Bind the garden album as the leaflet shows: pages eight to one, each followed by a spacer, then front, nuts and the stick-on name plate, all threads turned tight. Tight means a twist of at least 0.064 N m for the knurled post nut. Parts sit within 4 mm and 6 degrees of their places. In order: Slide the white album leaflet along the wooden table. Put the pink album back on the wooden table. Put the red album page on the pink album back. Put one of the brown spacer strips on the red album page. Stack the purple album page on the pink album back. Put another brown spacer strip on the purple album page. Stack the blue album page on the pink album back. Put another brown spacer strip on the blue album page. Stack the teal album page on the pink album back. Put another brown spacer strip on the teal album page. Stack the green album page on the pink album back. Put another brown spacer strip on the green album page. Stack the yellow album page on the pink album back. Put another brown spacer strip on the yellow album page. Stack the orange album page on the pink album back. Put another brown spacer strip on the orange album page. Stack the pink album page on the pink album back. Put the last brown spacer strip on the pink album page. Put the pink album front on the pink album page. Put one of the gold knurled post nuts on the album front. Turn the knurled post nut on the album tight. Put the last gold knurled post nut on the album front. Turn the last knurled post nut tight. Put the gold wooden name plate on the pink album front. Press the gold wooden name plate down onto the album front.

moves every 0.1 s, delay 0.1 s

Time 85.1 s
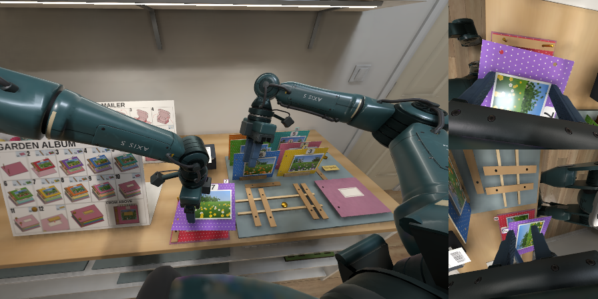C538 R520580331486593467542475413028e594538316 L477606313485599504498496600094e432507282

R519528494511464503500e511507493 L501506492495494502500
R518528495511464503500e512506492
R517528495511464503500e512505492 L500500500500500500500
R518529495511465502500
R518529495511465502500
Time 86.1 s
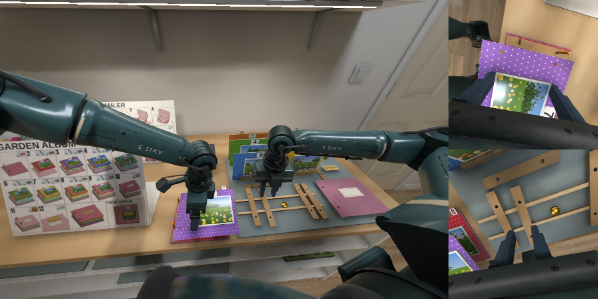C538 R537610326500600499600500507028e607546305 L477608312483599498493500600094e433509283

R502513500
hold
hold
R500511499501500500500 L492502506
R501522498 L486504511500501500500
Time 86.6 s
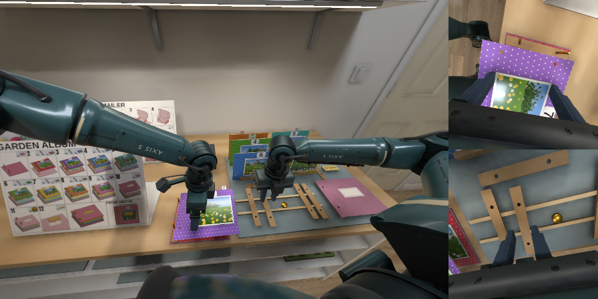C538 R537615327500600500600500510028e608547304 L476608312483598499493500600094e433509283

R501524497500501499500 L483505513
R501518499 L486504511501501501500
R500510499 L491502507
hold
R500500500
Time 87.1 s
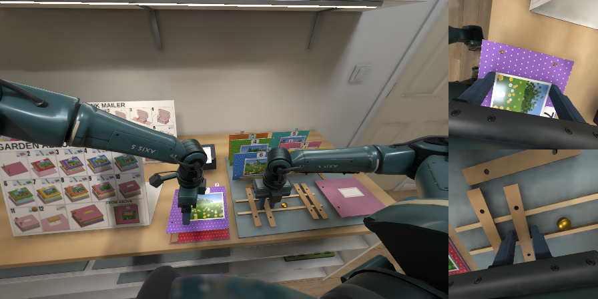C538 R537623326500600500600500509028e607550304 L471610317482598499494499600094e430511284

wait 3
R500500500500500500472 L500500500
L500502500
L500503500
L500505500
L500505500
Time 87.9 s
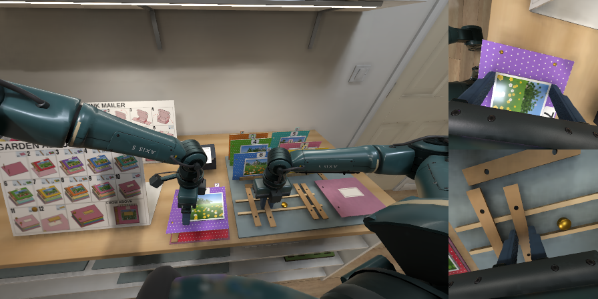C538 R537623326500600500600500509019e607550304 L471611317482598499494499600094e430512284

L500506500
L500506500
L500506500
L500506500
L500506500
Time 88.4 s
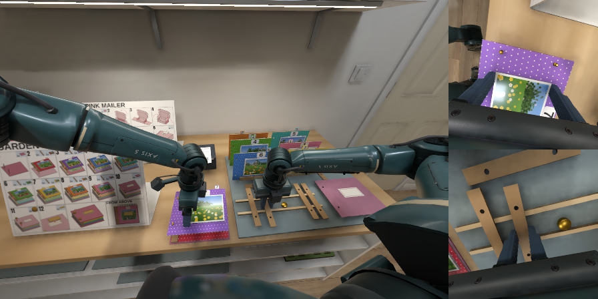C538 R537623326500600500600500509019e607550304 L471614317482598499494499600094e431514285

L500506500
L500505501
L500505500
L500506500
L501506500
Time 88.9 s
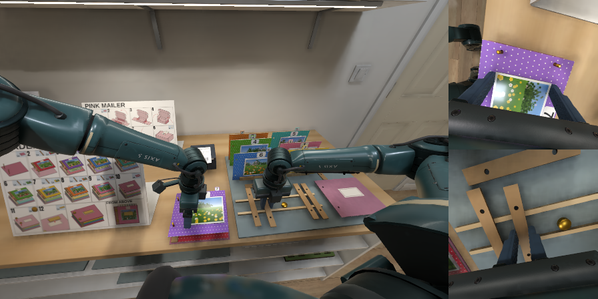C538 R537623326500600500600500509019e607550304 L470617317482598499494499600094e431516286

L501506500
L500506500
L499506500
L500506500
L500506500
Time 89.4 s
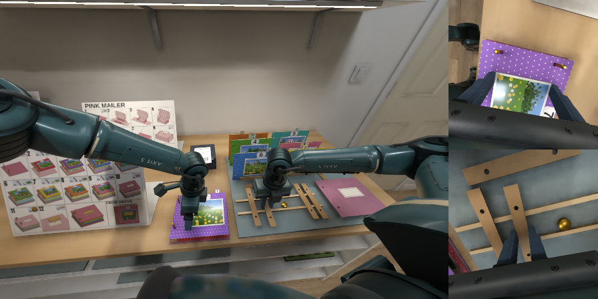C538 R537623326500600500600500509019e607550304 L471620317482598499494499600094e432518286

L500505500
L500505500
L500506500
L500506500
L500506500
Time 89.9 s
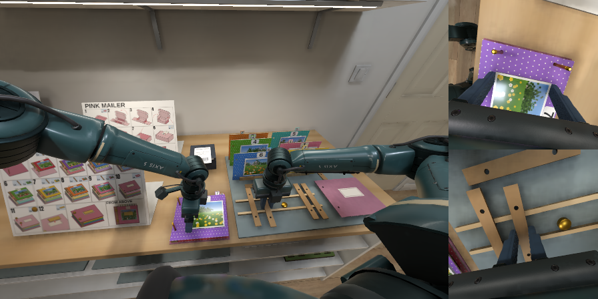C538 R537623326500600500600500509019e607550304 L471623317482598499494499600094e433520287

L500506500
L500505500
L500499500
hold
hold
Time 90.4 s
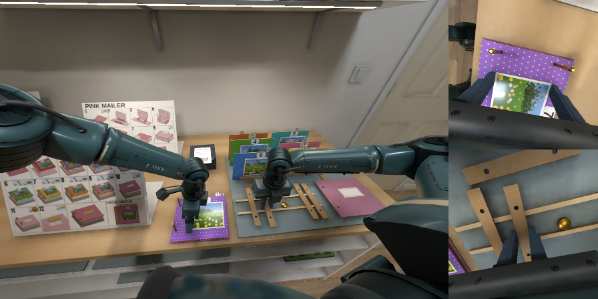C538 R537623326500600500600500509019e607550304 L471624317482598499494500600094e433520287

hold
hold
hold
L500500500500500500514
hold
hold
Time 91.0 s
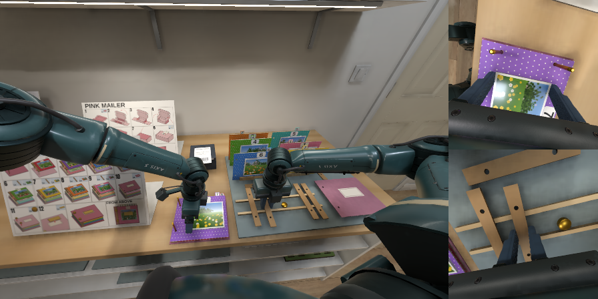C538 R537623326500600500600500509019e607550304 L471624317482598499494499600100e433520287

hold
R497494500 L500494500
R492483499 L500483500
R479478497 L498470499
R462482494 L495459498
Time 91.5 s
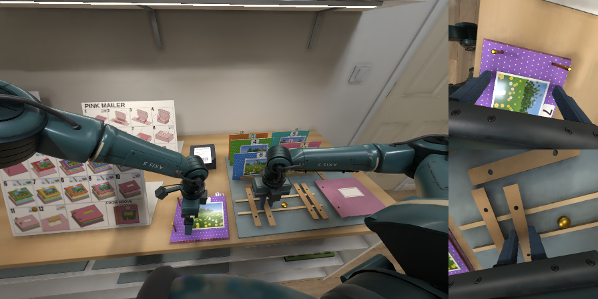C538 R535618325500600500600500509019e605549307 L471620317482598499494499600108e431516286

R449489493500501500500 L485459495
R444492493 L472465490
R443493493 L462472485
R444493492500501501500e447501525 L458475484
R444493492 L457476484
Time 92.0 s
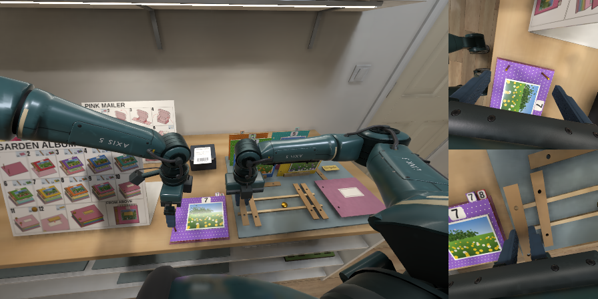C538 R508613322501600500600499508019e580552322 L458601312482598500494499600108e416502275

R445493493 L458477484
R445493493500501500500 L458477483
R445493493 L457477484
R452494493 L457477484e463497462
R463495494500500501500 L457477484e456510461
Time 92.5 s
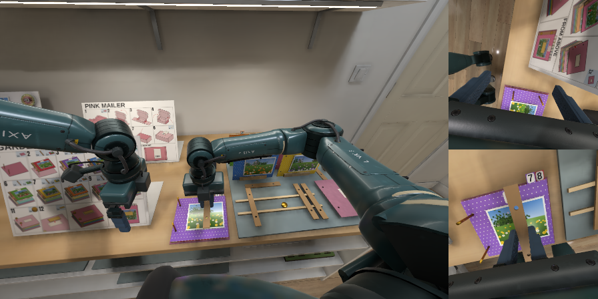C538 R480609318501600500600499506019e552552328 L436589304482598500494499600108e397496257

R477497496 L459477484e457517461
R489499499 L459478484e462520461
L464481486e472515465
L472485489e481511473
L483490494e489508484
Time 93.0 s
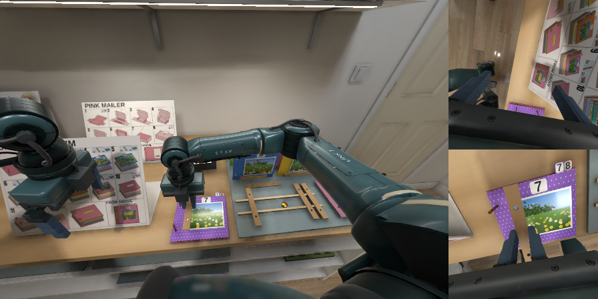C538 R471608317500600500600500506019e546552328 L415578296482598500494499600108e380504238

R501500500 L493496497
hold
L500500500
hold
R493501499
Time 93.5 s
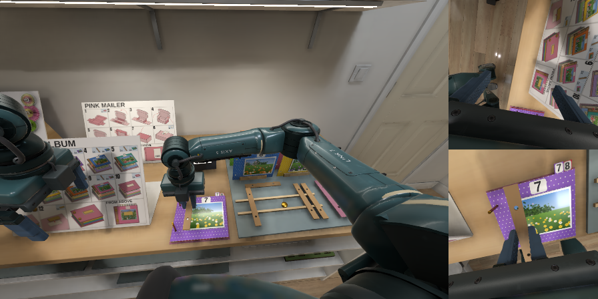C538 R472608317500600500600500506019e546552328 L412576295482598500494499600108e378505236

R481503498
R473504497
R472504498501499500500
R479503498
R490502499
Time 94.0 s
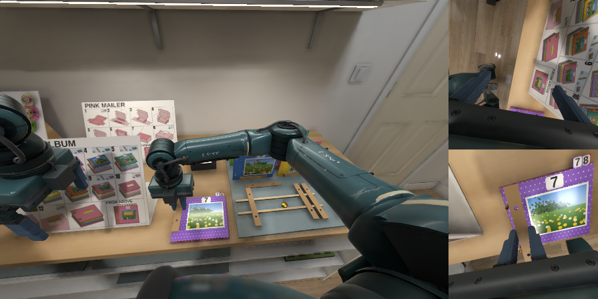C538 R461609316500600500600500507019e535552326 L412576295482598499494499600108e378505236

hold
R500500500
hold
R500501500
R500502500
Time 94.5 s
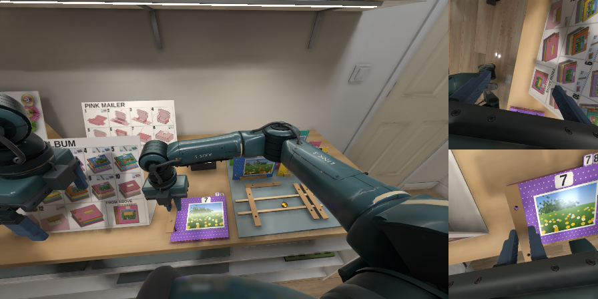C538 R460610316500600501600500507019e534553326 L412576295482598499494499600108e378505236

R500504500
R500505500
R500505500
R500505500
R500505500
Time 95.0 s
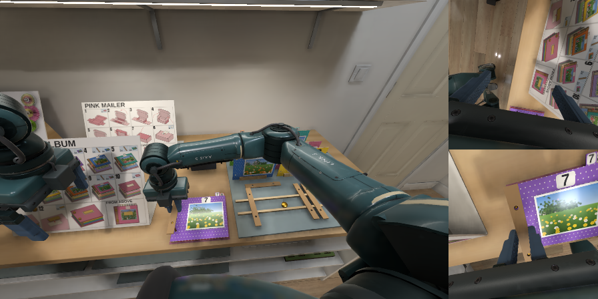C538 R460612316500600501600500507019e534554326 L412576295482598499494499600108e378505236

R500506500
R500506501
R500500500
hold
hold
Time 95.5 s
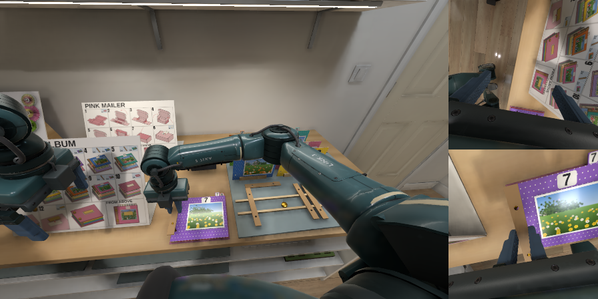C538 R460613316500600501600500507019e534554326 L412576295482598499494499600108e378505236

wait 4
R500502501
R500504501
R500506501
R500506500
R500506499
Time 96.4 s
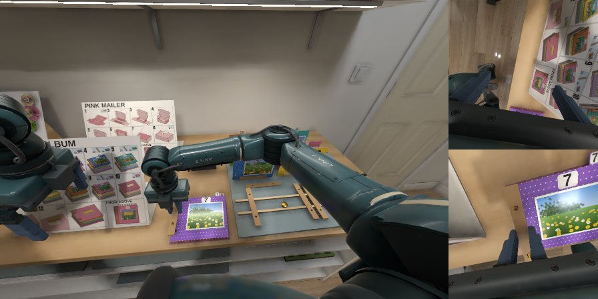C538 R460615316500600501600500507019e534555326 L412576295482598499494499600108e378505236

R500506499
R500506500
R500505500
R500505500
R500505500
